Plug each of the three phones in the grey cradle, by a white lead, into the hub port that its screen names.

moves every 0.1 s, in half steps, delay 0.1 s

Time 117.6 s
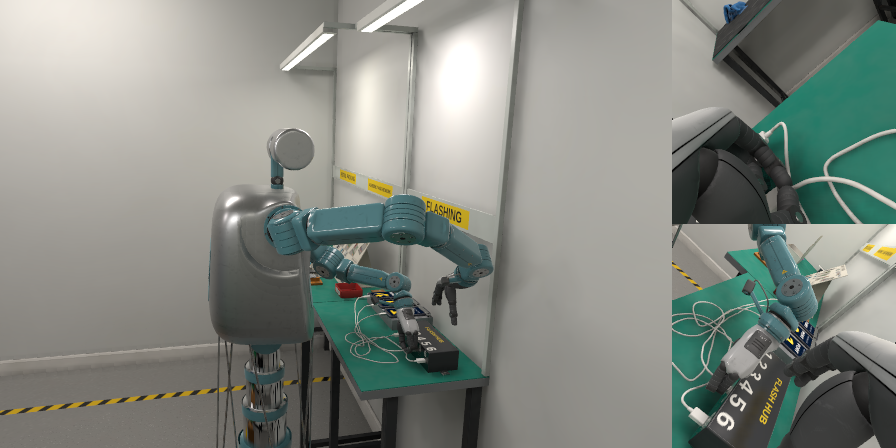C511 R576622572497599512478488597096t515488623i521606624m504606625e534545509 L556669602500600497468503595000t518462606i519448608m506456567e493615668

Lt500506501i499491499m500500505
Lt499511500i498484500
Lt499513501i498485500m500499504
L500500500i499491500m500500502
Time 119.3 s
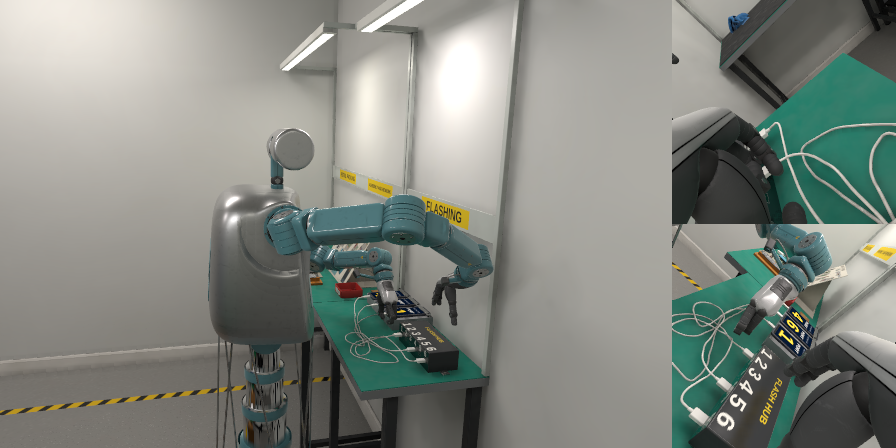C511 R576622572497599512478488597096t515488623i521606624m504606625e534546509 L539651628500600497468503595017t517476607i517431608m507457574e478616699

L453460585
L453460585
L453460585
L453460583
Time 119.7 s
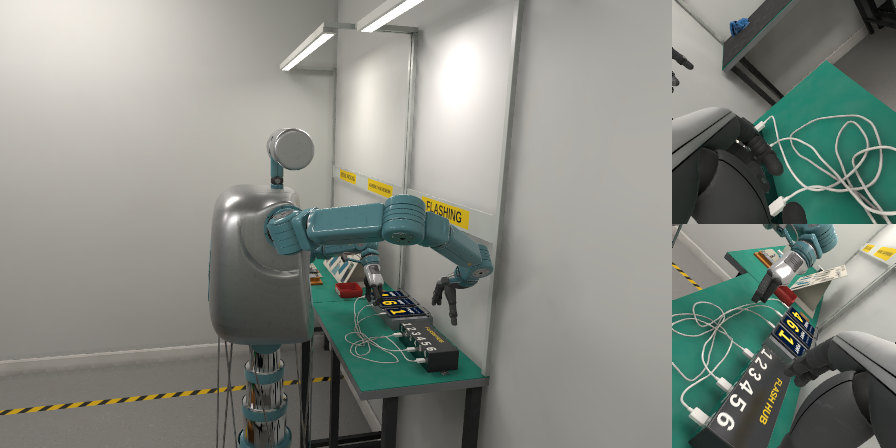C511 R576622572497599512478488597096t515488623i521606624m504606625e534546509 L529642646500600497468503595017t517476607i517431608m507457574e466610713

L456464580
L460466575
L467472560
L475480543
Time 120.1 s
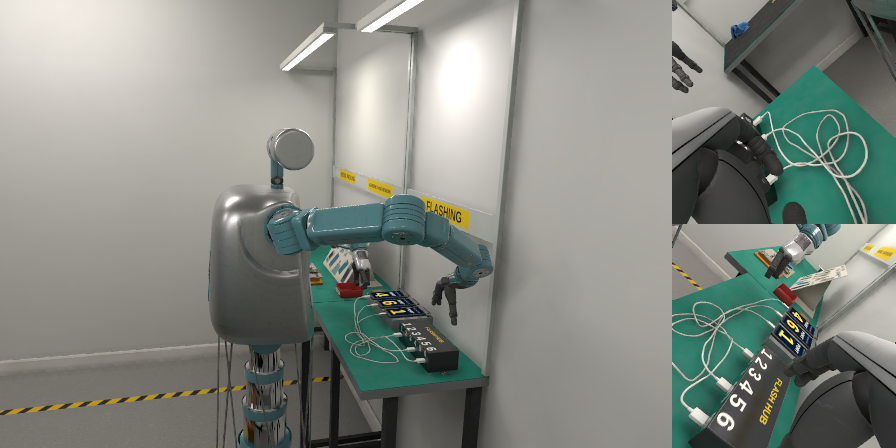C511 R576622572497599512478488597096t515488623i521606624m504606625e534546509 L520634663500600497468503595017t517476607i517431608m507457574e454601724

L487488521
L496496507
hold
hold
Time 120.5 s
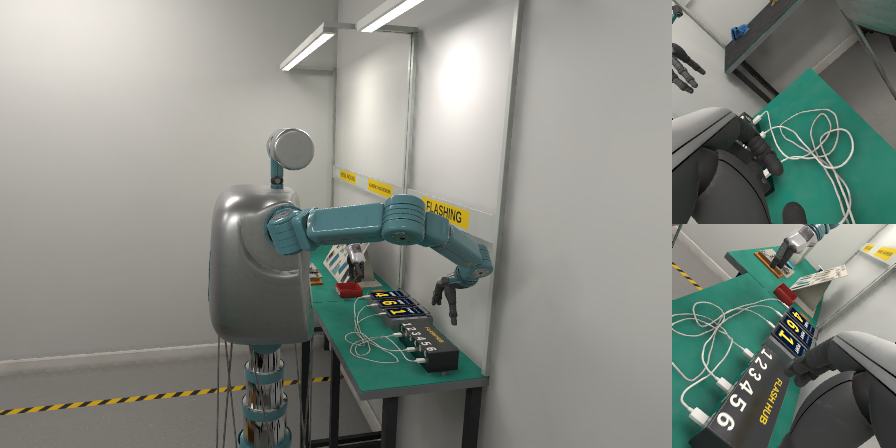C511 R576622572497599512478488597096t515488623i521606624m504606625e534545509 L517632667500600497468503595017t517476607i517431608m507457574e452599726

hold
hold
hold
hold
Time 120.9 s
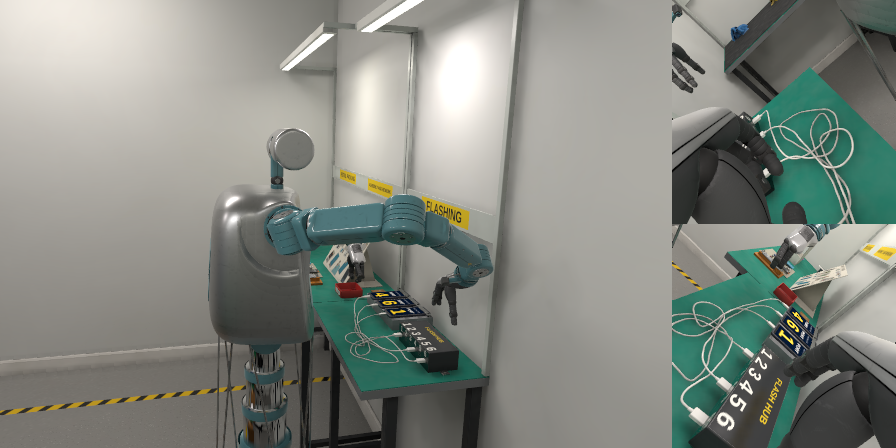C511 R576622572497599512478488597096t515488623i521606624m504606625e534545509 L517632667500600497469503595017t517476607i517431608m507457574e452599726

hold
hold
hold
hold
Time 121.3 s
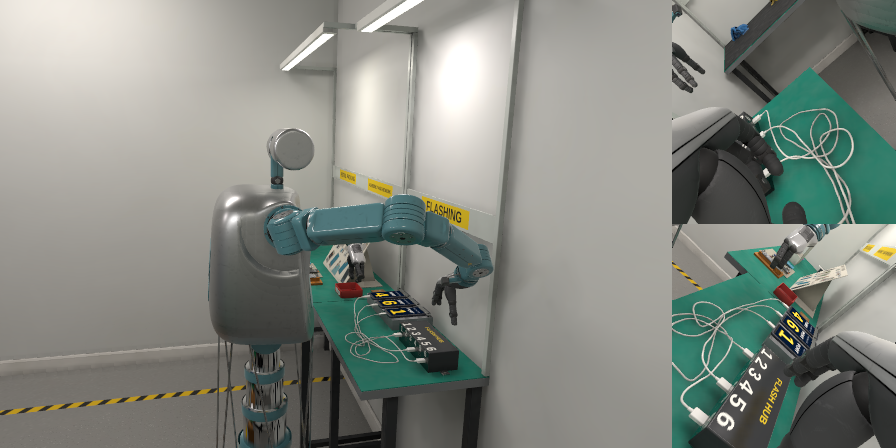C511 R576622572497599512478488597096t515488623i521606624m504606625e534545509 L517632667500600497468503595017t517476607i517431608m507457574e452599726

done
